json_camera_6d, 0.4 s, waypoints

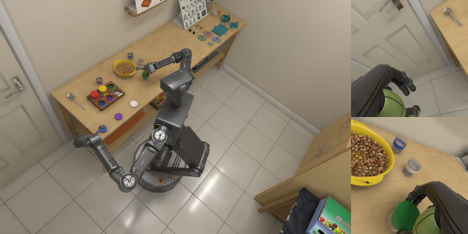R -252 -358 1965, -20 50 84, -13 -86 49, 50, tips 15 13 124, 24 79 125, 6 79 124, -10 43 56, -22 42 51. L -563 170 1437, -17 52 84, 89 45 -10, 26, tips 15 -26 125, 24 -67 126, 6 -67 126, -10 -40 66, -21 -39 60. Base. Camera 1551, 18 -52 -83
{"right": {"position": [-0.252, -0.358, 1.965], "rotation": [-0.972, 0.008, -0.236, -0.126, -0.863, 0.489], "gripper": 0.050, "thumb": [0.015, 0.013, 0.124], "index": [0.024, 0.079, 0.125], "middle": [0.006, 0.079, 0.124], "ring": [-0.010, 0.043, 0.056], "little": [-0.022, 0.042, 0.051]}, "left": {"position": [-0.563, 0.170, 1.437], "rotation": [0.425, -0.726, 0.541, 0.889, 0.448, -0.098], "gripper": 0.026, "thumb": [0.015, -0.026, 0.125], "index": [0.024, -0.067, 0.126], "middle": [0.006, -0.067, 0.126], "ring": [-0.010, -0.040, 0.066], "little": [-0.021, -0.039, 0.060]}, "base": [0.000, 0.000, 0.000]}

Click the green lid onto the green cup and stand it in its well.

{"right": {"position": [-0.251, -0.361, 1.958], "rotation": [-0.974, 0.015, -0.226, -0.130, -0.855, 0.502], "gripper": 0.036, "thumb": [0.018, 0.047, 0.115], "index": [0.022, 0.062, 0.122], "middle": [0.006, 0.063, 0.121], "ring": [-0.010, 0.043, 0.056], "little": [-0.021, 0.042, 0.051]}, "left": {"position": [-0.564, 0.169, 1.438], "rotation": [0.425, -0.726, 0.541, 0.889, 0.446, -0.100], "gripper": 0.026, "thumb": [0.015, -0.026, 0.124], "index": [0.024, -0.068, 0.126], "middle": [0.006, -0.068, 0.126], "ring": [-0.010, -0.040, 0.066], "little": [-0.021, -0.039, 0.060]}, "base": [0.000, 0.000, 0.000]}
